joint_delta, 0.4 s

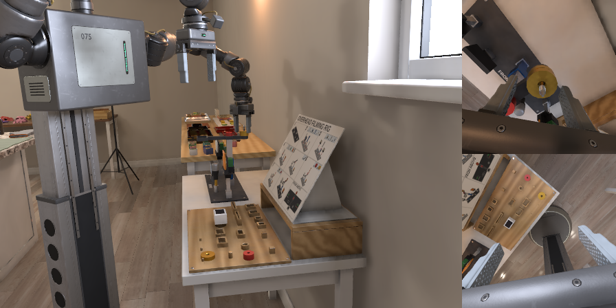R joints 143 -11 -131 99 -30 44 -155, 456 28 508, 0 0 -100, 0 -100 0, 110. L joints 58 109 -92 97 -57 7 -21, 171 717 258, 0 0 -100, 98 -18 0, 62. Torso joints 901. Base. Camera 1091 -810 512, -53 82 -20, 84 54 -4

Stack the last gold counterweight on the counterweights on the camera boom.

R501501500502500499500500 L496516538512466506500500 B500500500
